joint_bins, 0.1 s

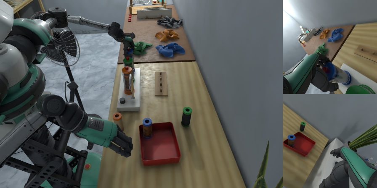R joints 73 80 -56 134 -112 80 -127, 421 -251 304, 0 0 -100, 100 0 0, 96, tips 15 -12 123, 21 106 124, 4 106 125, -13 107 122, -28 104 102. L joints 59 89 -65 109 49 -80 90, 435 514 183, 0 0 -100, -44 -90 0, 69, tips 15 -5 125, 21 -88 126, 4 -89 126, -12 -89 122, -27 -91 109. Torso joints 313. Base. Camera 539 -586 806, -3 75 -66, 100 0 -4

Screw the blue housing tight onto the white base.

128 128 128 128 128 128 128 255 128 128 128 128 128 128 128 128 128 128 128 128 128 128 128 134 112 127 113 129 99 158 144 128 128 128 128 130 128 128 128 128 128 128 128 128 128 128 128 128 128 128
